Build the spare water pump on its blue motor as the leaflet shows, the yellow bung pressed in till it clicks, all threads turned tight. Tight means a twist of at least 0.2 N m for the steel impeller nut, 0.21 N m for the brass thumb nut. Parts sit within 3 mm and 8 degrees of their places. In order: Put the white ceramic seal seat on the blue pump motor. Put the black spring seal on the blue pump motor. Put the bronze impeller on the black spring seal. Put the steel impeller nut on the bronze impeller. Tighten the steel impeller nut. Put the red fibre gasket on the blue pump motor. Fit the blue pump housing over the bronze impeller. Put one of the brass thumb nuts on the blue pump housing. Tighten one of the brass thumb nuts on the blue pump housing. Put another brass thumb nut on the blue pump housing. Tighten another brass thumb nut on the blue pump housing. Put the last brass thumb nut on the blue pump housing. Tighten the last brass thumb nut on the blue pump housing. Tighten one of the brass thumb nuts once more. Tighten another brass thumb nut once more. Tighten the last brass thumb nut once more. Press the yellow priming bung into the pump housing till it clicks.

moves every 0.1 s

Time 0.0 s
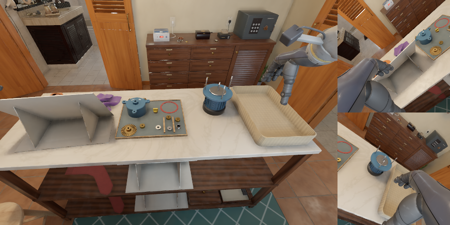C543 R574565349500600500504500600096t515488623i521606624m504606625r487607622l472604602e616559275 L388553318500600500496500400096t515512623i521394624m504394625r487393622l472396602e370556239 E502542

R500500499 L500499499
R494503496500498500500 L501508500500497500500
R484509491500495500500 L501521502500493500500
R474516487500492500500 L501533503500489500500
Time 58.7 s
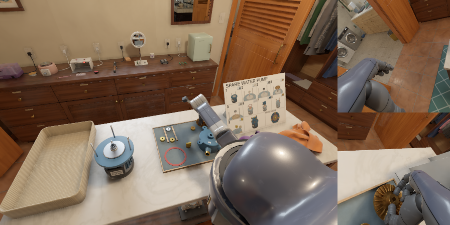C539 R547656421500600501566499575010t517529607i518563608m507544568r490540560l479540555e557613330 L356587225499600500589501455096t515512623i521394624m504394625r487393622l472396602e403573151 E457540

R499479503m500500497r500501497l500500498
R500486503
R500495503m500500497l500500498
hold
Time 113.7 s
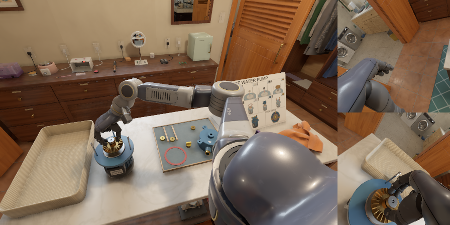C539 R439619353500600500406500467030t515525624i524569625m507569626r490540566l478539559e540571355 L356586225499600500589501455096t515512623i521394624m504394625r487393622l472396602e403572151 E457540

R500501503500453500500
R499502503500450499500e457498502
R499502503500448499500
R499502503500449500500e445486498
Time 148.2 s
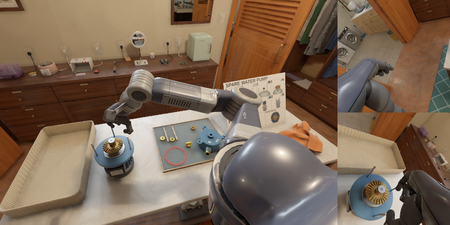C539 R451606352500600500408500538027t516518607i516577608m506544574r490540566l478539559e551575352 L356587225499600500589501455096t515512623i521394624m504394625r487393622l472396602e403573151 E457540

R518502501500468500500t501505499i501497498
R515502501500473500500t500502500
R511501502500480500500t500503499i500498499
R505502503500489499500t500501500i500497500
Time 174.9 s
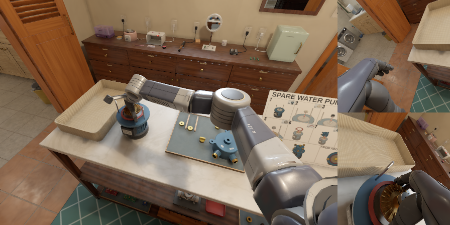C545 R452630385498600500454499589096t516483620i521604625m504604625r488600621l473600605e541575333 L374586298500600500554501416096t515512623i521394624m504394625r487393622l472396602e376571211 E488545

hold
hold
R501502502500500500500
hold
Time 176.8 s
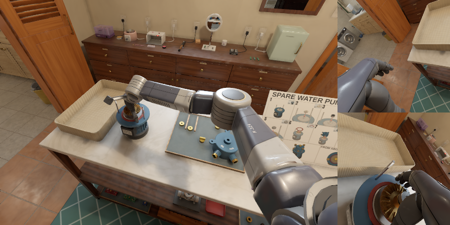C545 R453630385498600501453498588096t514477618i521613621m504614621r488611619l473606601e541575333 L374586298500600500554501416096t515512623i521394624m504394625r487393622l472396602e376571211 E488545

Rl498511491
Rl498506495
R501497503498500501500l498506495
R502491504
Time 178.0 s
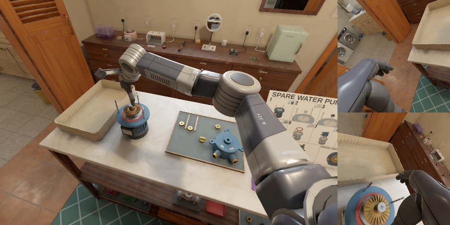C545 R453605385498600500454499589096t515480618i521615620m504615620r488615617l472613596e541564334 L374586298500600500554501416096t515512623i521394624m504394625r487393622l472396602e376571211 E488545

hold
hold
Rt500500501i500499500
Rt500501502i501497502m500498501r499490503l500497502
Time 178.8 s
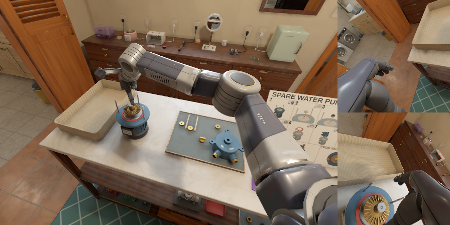C545 R453605385498600500454499589096t515487623i524607624m506607625r489541581l478542585e541563334 L374586298500600500554501416096t515512623i521394624m504394625r487393622l472396602e376571211 E488545

Rr500495476l502487467
Rr501500494l500499488
Rr500500498l501500498
R500500502l501500498 L501500502
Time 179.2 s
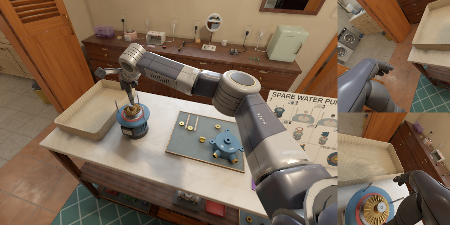C545 R453605385498600500454499589096t515488623i524606624m506607625r490540567l479538563e541563334 L374586298500600500554501416096t515512623i521394624m504394625r487393622l472396602e376571211 E488545

R500494502r500500499e492487499 L501494502e505499488
R501486502r500500499l500500498e492479499 L501486502e505491488
R501480502e492474499 L501479502e505486490
R501477501e492472499 L502476502e504484490
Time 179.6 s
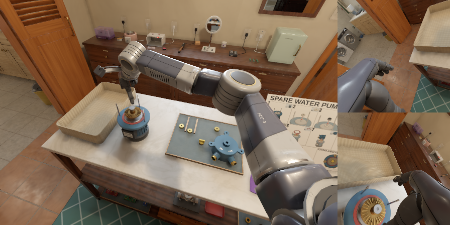C545 R453604385498600500454499589096t515488623i524606624m506607625r490540566l479538561e541564334 L374584298500600500554501416096t515512623i521394624m504394625r487393622l472396602e376571211 E488545

R501480501l500500499e492474499 L502479502e505485489
R501482502e492475499 L501482503e505487488
R501482503e492473499 L501481503e505486488
R500481502e492473499 L501481503e505486488
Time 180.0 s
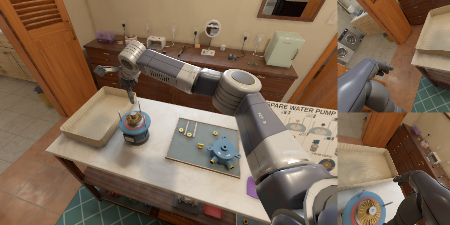C545 R453603385498600500454499589096t515488623i524606624m506607625r490540566l479539560e541564334 L374584298500600500554501416096t515512623i521394624m504394625r487393622l472396602e376571212 E488545

R500482502e492474499 L502482502e506487487
R501487502e492476499 L502486502e507490486
R501495502e492484499 Le506498487
hold
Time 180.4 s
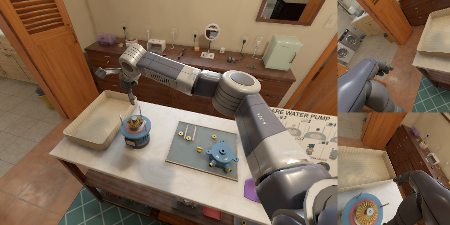C545 R453605385498600500454499589096t515488623i524606624m506607625r490540566l479538560e541563334 L374586298500600500554501416096t515512623i521394624m504394625r487393622l472396602e376571212 E488545

L501501503
hold
hold
hold
R513506498499493500500t500508502i500495501m500495500
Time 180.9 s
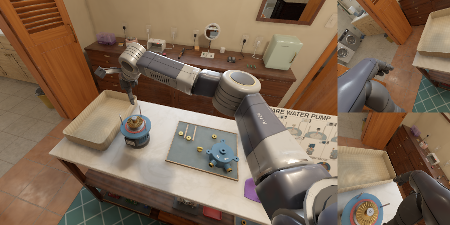C545 R453605385498600500454499589096t515488623i524606624m506607625r490540566l479538560e542563334 L374586298500600500554501416096t515512623i521394624m504394625r487393622l472396602e376571211 E488545

R526512494498484499500
R541518491498476499500i500493501m500495500
R551522488498470498500i500496500m500495500e549514495
R556524485497466498500t500505501i500498501m500498501l500501499
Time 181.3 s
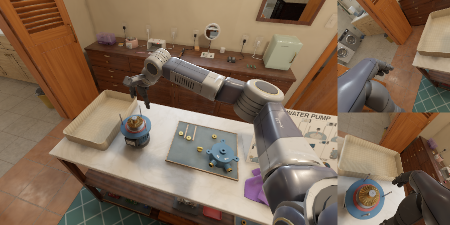C545 R469612381501600498427502569089t515495625i524598626m506600625r490540566l479538560e561571333 L374586298500600500554501416096t515512623i521394624m504394625r487393622l472396602e376571211 E488545

R556524484497465497500t500501500i500500499m500497500
R556525484498464497500t500504501i500497500m500497500r500500499
R556525484498464497500t500510501i500494501m500494500r500500497l501500498e529515486
R557525484499464496500t500498499i500501500m500501500r500500501l501500500e526510486
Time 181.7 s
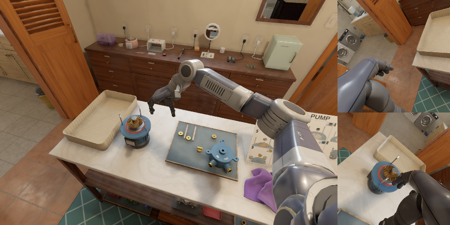C545 R493622373507600498403507522079t515501626i524595626m506596625r490540565l478539559e578581326 L374586298500600500554501416096t515512623i521394624m504394625r487393622l472396602e376571211 E488545

R558525484499464496500m500502500r500500501e523506487
R559526484499465496500
R559526484500465496500l500500501
R558525484500464497500
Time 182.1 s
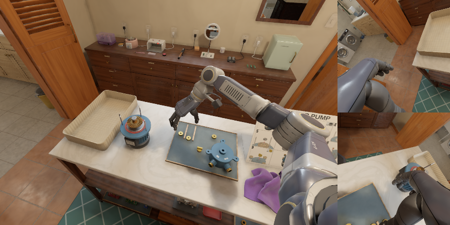C545 R519632365512599504406512469086t515496624i524597625m506597625r490540566l479539559e587586319 L374586298500600500554501416096t515512623i521394624m504394625r487393622l472396602e376571211 E488545

R558525484500464497500e519499487
R558525484501464496500e521496485
R559526484502465496500e522497483
R557526485502468498500e522499481
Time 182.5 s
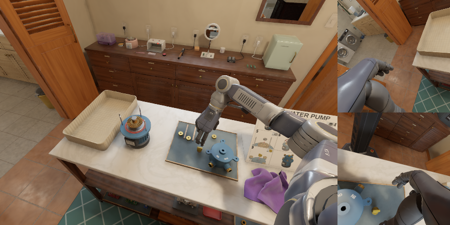C545 R544642357511598514435518426087t515496624i524597625m506598625r490540566l479539560e596587313 L373586298500600500554501416096t515512623i521394624m504394625r487393622l472396602e376571211 E488545

R552526486501470498500e521498480
R541526490501474498500
R529525494501480498500
R517523498501489499500
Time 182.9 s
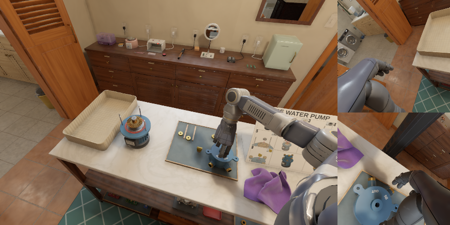C545 R561652352506598520468521407087t515496624i524597625m506598625r490540566l479539560e601588307 L373586298500600500554501416096t515512623i521394624m504394625r487393622l472396602e375571212 E488545

R508521501
R503514502
hold
hold
hold
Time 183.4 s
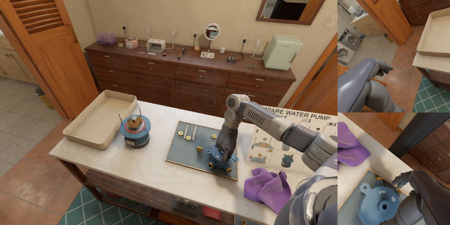C545 R563657351506598520471521407087t515496624i524597625m506598625r490540566l479539560e601590306 L373586298500600500554501416096t515512623i521394624m504394625r487393622l472396602e376571212 E488545

R499513500499499500500
R497523498
R497524499
R499520501
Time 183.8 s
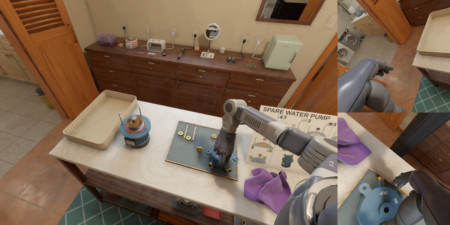C545 R562664350506598520472521406087t515496624i524597625m506598625r490540566l479539560e600594305 L373586298500600500554501416096t515512623i521394624m504394625r487393622l472396602e376571212 E488545

R500516502e502501497
R501512502
R501508502
hold
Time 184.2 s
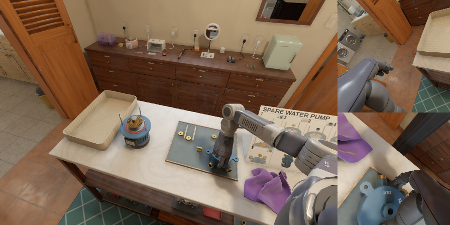C545 R562669349506598520472521406087t515496624i524597625m506598625r490540566l479539560e599595305 L373586298500600500554501416096t515512623i521394624m504394625r487393622l472396602e376571212 E488545

hold
R501502503t500505500i500496500m500496500
Rt500506500i500495500m500495500
Rt500506500i500495500m500495500
Rt500506500i500495500m500495500
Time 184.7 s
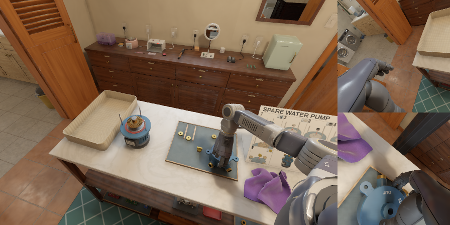C545 R562669349506598520472521406076t516502624i524592625m506593625r490540566l479539560e599595305 L373586298500600500554501416096t515512623i521394624m504394625r487393622l472396602e376571212 E488545

Rt499506500i500495500m500495500
Rt499501500i500495500m500495500
Ri500495500m500495500
Rt500502500i500501500m501500500
Rt501521499i499493500m500493499r500500499l500500499
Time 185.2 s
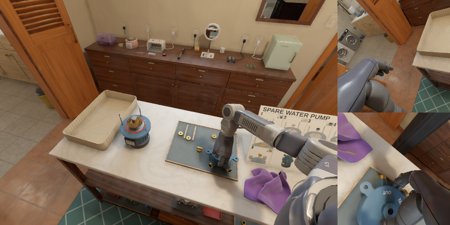C545 R562669349506598520472521406069t515504624i524587625m506588626r490540566l479539560e599595305 L373586298500600500554501416096t515512623i521394624m504394625r487393622l472396602e376571212 E488545

Rt502539494i499483499m500484497r500500497l500500497
Rt504551487i498475497m499476494l501500497
Rt503549487r500500497
Rt503550486i498473496m500474494r500500497l501501498
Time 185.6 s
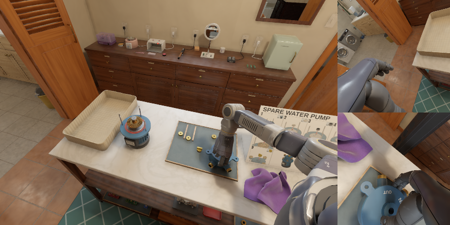C545 R562669349506598519472520406063t516508624i523586625m506587625r490540562l479539557e598595305 L373586298500600500554501416096t515512623i521394624m504394625r487393622l472396602e375571211 E488545

Rl501500498
Rr500500497l500500498
Rl500500498
Rt502549486r500501497l500500498
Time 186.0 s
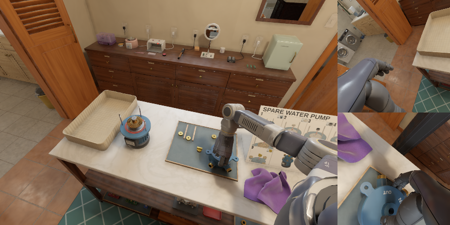C545 R562669349506598519471520406063t516508624i524586626m506586625r490540559l479540554e598595305 L373586298500600500554501416096t515512623i521394624m504394625r487393622l472396602e376571211 E488545

R500502502501499499500
R500499502r500501498l500501498
R500495503
R500492503
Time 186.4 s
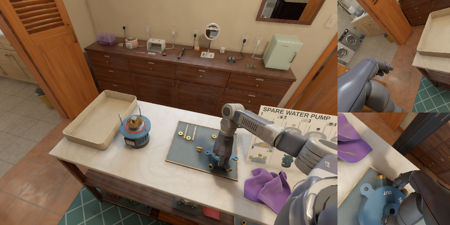C545 R562668349506598520472521406062t515510624i524585626m507587626r490541557l478541552e598595305 L373586298500600500554500416096t515512623i521394624m504394625r487393622l472396602e375571211 E488545

R501489503m499473493r500501499l500501499
R501487503
R500482502
R500487502r499502499
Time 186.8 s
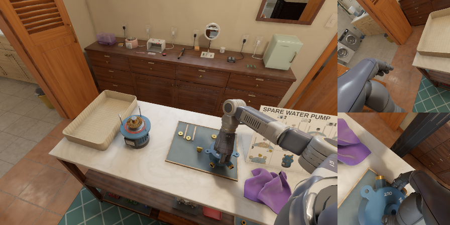C545 R562662349507598520472521406061t514510624i524585626m506587626r490542556l478542551e600593305 L373586298500600500554501416096t515512623i521394624m504394625r487393622l472396602e375571211 E488545

hold
hold
hold
hold
hold
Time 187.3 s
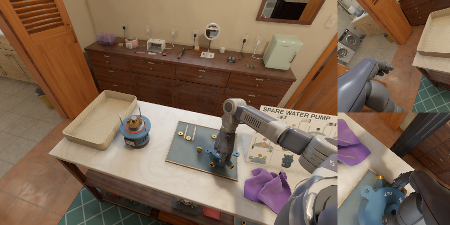C545 R562662349507598520472521406061t514510624i524585626m506587626r490543555l478542551e600592305 L373586298500600500554500416096t515512623i521394624m504394625r487393622l472396602e375571211 E488545

R499498502
hold
Rt505547486
hold
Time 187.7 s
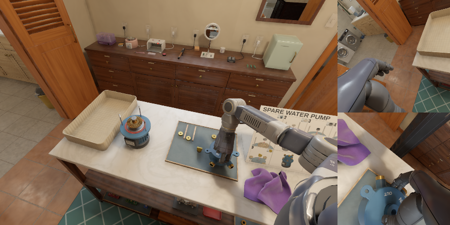C545 R561662349507598520472521406061t515510624i524585626m506587626r490543556l478542551e600592305 L373586298500600500554501416096t515512623i521394624m504394625r487393622l472396602e375571211 E488545

hold
R502502502501500502500
R504505502501500504500
R506507502501500505500
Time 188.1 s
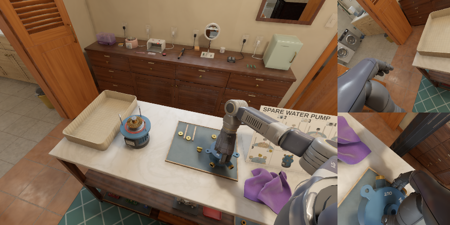C545 R562663349503598520472521406061t515510624i524585626m506587626r490543556l478542551e600593304 L373586298500600500554500416096t515512623i521394624m504394625r487393622l472396602e375571211 E488545

R505506502501500505500
R504506502500500504500
R503505501
R501505502500500501500
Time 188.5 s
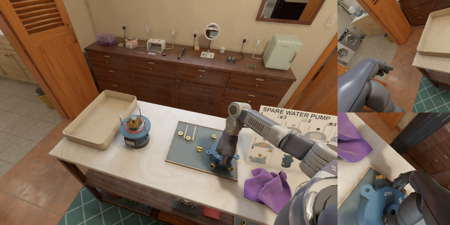C545 R563666349499598520471519406061t516510624i524585626m506587626r490543555l478542551e600595302 L373586298500600500554501416096t515512623i521394624m504394625r487393622l472396602e375571211 E488545

R501504502
R500504502
R501504502e505497496
Re506497495
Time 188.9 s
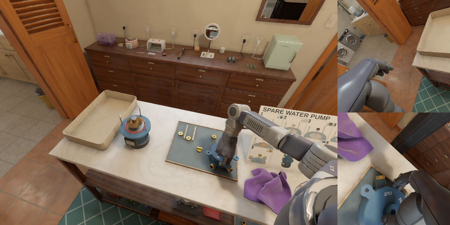C545 R564668349498598521471519406061t516510624i524585626m506587626r490543556l478542551e600596302 L373586298500600500554501416096t515512623i521394624m504394625r487393622l472396602e375571211 E488545

hold
hold
hold
R501499502
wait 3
R501499501
